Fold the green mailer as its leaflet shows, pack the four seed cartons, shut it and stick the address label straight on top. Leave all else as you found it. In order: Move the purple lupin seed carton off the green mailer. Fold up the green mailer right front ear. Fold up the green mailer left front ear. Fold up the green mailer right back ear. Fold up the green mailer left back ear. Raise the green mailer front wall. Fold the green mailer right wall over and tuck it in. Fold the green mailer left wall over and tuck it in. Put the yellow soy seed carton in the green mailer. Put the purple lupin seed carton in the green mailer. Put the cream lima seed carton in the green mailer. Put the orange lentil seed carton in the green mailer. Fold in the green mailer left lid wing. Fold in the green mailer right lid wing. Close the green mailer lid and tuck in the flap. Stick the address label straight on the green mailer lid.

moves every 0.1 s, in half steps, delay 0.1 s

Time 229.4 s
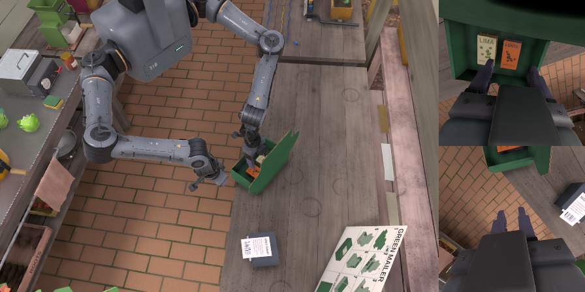C558 R472792392517597519575500434026e392696379 L510817426513598488434500424068e526720497

R500464500e502464501 L500466500e500464500
R500464500e502464501 L500466500e500466500
R500466500e500466500 L500466500e500466500
R500468500e500468500 L500466500e500466500
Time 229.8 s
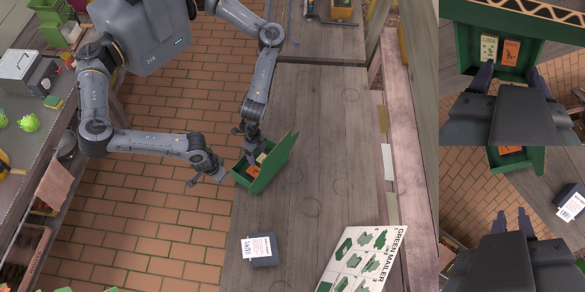C558 R472784392517597519575500434026e392688379 L510809426513598488434500424068e526712497

R500468500e500468500 L500468500e500466500
R500466500e500466500 L500466500e500466500
R500464500e500464500 L500464500e500466500
R500466500e500466500 L500466500e500466500
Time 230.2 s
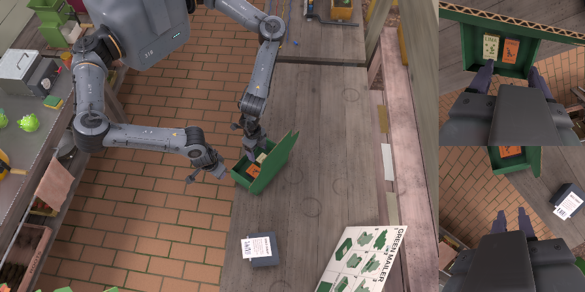C558 R472777392517597519575500434026e392681379 L510802426513598488434500424068e526704497

R500466500e500466500 L500466500e500466500
R500468500e500468500 L500468500e500466500
R500468500e500468500 L500468500e500466500
R500468500e502468501 L499468502e499468502
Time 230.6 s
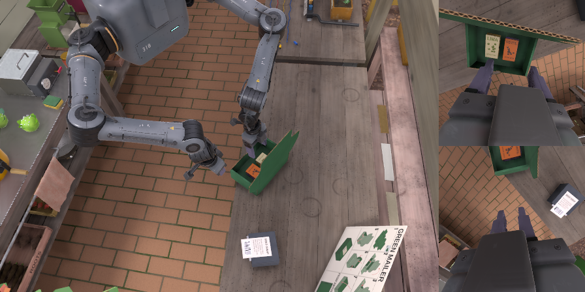C558 R472769392517597519575500434026e392673379 L510794426513598488434500424068e526696497

R500474500e504466501 L500474500e497468501
R500484500 L500484500e497478498
hold
L500498500
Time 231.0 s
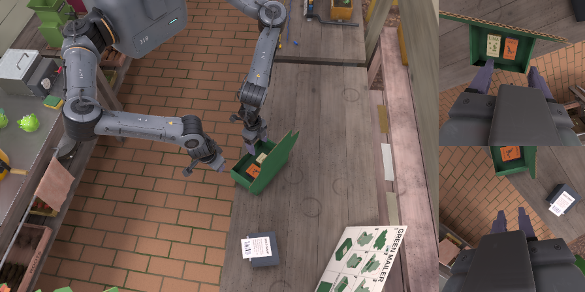C558 R472763392517597519575500434026e392666379 L510788426513598488434500424068e526690497

R500496500
hold
hold
R520524499500500500514 L511500515499514502472
